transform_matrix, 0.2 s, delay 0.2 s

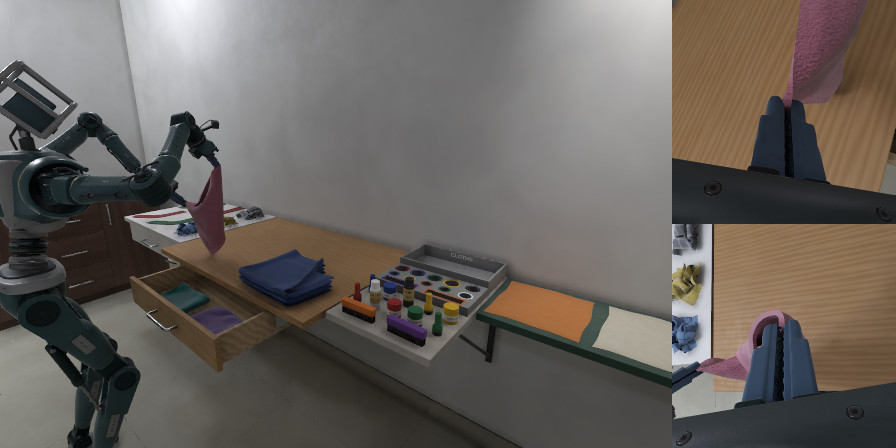R 522 -276 1248, 63 29 -72, 14 -95 -26, 3. L 513 11 1052, 52 -60 -62, -83 -16 -54, 2. Base. Camera -163 -1512 1403, 71 64 -29, 67 -74 -1
right matrix: 0.764 0.136 0.630 0.522 -0.068 -0.955 0.289 -0.276 0.641 -0.264 -0.720 1.248; gripper: 0.003
left matrix: -0.226 -0.826 0.516 0.513 -0.788 -0.157 -0.595 0.011 0.573 -0.541 -0.616 1.052; gripper: 0.002
base: 0.000 0.000 0.000

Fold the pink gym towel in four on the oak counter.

right matrix: 0.762 -0.083 0.642 0.517 -0.328 -0.905 0.272 -0.289 0.559 -0.418 -0.717 1.230; gripper: 0.004
left matrix: -0.222 -0.781 0.584 0.508 -0.842 -0.148 -0.519 0.019 0.492 -0.607 -0.624 1.065; gripper: 0.003
